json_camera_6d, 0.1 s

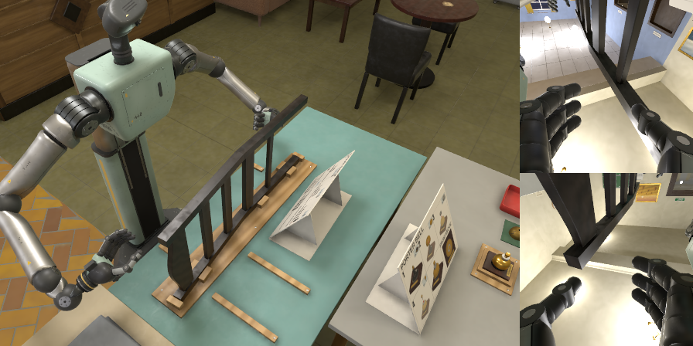R -386 218 1197, 76 -63 14, -59 -58 56, 63, tips 0 -41 145, 23 40 147, 0 39 147, -23 39 147. L 29 -210 1712, -14 29 -94, 98 14 -11, 63, tips 0 41 145, 23 -39 147, 0 -40 147, -23 -39 147. Base. Camera 1375, 3 -70 -71
{"right": {"position": [-0.386, 0.218, 1.197], "rotation": [0.276, 0.509, 0.815, -0.588, -0.582, 0.562], "gripper": 0.063, "thumb": [0.000, -0.041, 0.145], "index": [0.023, 0.040, 0.147], "middle": [0.000, 0.039, 0.147], "ring": [-0.023, 0.039, 0.147]}, "left": {"position": [0.029, -0.210, 1.712], "rotation": [-0.098, 0.946, 0.310, 0.985, 0.137, -0.106], "gripper": 0.063, "thumb": [0.000, 0.041, 0.145], "index": [0.023, -0.039, 0.147], "middle": [0.000, -0.040, 0.147], "ring": [-0.023, -0.039, 0.147]}, "base": [0.000, 0.000, 0.000]}

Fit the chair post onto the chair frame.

{"done": true}
